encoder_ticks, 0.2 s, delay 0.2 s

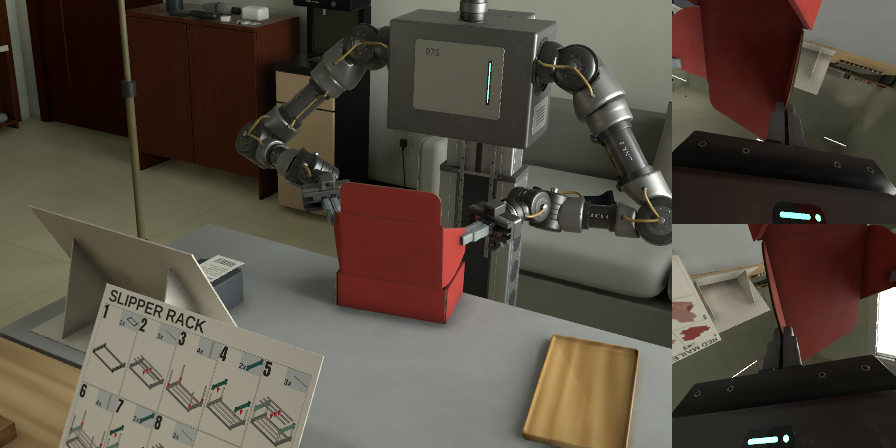R joints 19 46 -58 127 14 -25 41, 501 -123 957, 78 62 -10, -62 78 7, 2. L joints 20 42 -82 135 60 -30 12, 460 150 947, 92 -37 -10, 37 93 -6, 2. Torso joints 740. Base. Camera 2063 701 1684, -82 -43 -39, -47 88 1
2269,2571,1394,3494,2207,1766,2518,2,2276,2531,1112,3586,2734,1701,2182,2,740,0,0,2048

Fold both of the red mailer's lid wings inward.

2439,2652,1370,3284,1947,2229,2722,22,2489,2758,1042,3443,2344,2036,2673,22,740,0,0,2048
